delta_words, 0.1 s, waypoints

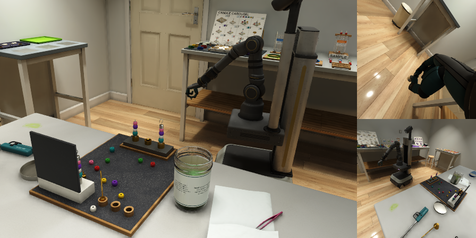R 107 628 1797, -7 100 3, -92 -8 39, 0, tips 15 32 90, 16 44 92, 6 37 57. Base. Camera 1201, 2 40 92, 100 -4 0

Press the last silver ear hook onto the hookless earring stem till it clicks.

R up 40 cw 1 open 1t500502499i501498499m500500501 B500500500
